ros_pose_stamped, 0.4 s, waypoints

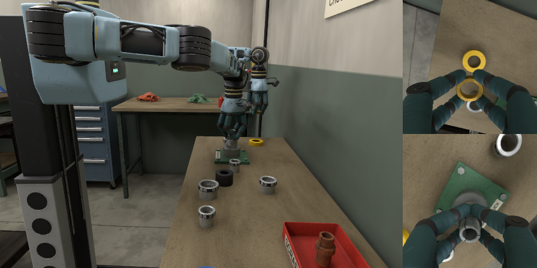R 475 112 89, 0 -1 -100, -90 -45 0, 0, tips 19 -6 130, 19 7 129, -19 14 131, -19 -13 131. L 596 284 141, 0 0 -100, 22 -97 0, 7, tips 19 11 130, 19 -12 130, -19 -15 130, -19 14 130. Base. Camera 345 -790 351, 2 96 -27, 100 -2 0
right_pose: {position: {x: 0.4751, y: 0.1122, z: 0.0894}, orientation: {x: 0.850, y: -0.527, z: 0.003, w: 0.002}}
right_gripper: {position: 0.0000}
right_thumb: {thumb_x: 0.0192, thumb_y: -0.0057, thumb_z: 0.1298}
right_index: {index_x: 0.0186, index_y: 0.0075, index_z: 0.1295}
right_middle: {middle_x: -0.0186, middle_y: 0.0136, middle_z: 0.1305}
right_ring: {ring_x: -0.0186, ring_y: -0.0131, ring_z: 0.1308}
left_pose: {position: {x: 0.5960, y: 0.2840, z: 0.1412}, orientation: {x: 0.994, y: 0.113, z: 0.000, w: 0.000}}
left_gripper: {position: 0.0073}
left_thumb: {thumb_x: 0.0190, thumb_y: 0.0112, thumb_z: 0.1305}
left_index: {index_x: 0.0186, index_y: -0.0123, index_z: 0.1301}
left_middle: {middle_x: -0.0186, middle_y: -0.0147, middle_z: 0.1304}
left_ring: {ring_x: -0.0186, ring_y: 0.0143, ring_z: 0.1301}
base: {forward: 0.0000, left: 0.0000, turn_left: 0.000}

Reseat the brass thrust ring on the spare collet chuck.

right_pose: {position: {x: 0.4752, y: 0.1117, z: 0.0888}, orientation: {x: 0.852, y: -0.523, z: 0.003, w: 0.003}}
right_gripper: {position: 0.0538}
right_thumb: {thumb_x: 0.0186, thumb_y: -0.0348, thumb_z: 0.1307}
right_index: {index_x: 0.0186, index_y: 0.0353, index_z: 0.1307}
right_middle: {middle_x: -0.0186, middle_y: 0.0350, middle_z: 0.1307}
right_ring: {ring_x: -0.0186, ring_y: -0.0351, ring_z: 0.1308}
left_pose: {position: {x: 0.5960, y: 0.2838, z: 0.1413}, orientation: {x: 0.994, y: 0.113, z: 0.000, w: 0.000}}
left_gripper: {position: 0.0000}
left_thumb: {thumb_x: 0.0173, thumb_y: 0.0028, thumb_z: 0.1272}
left_index: {index_x: 0.0226, index_y: 0.0007, index_z: 0.1241}
left_middle: {middle_x: -0.0146, middle_y: 0.0012, middle_z: 0.1234}
left_ring: {ring_x: -0.0146, ring_y: -0.0010, ring_z: 0.1236}
base: {forward: -0.0002, left: -0.0002, turn_left: 0.000}
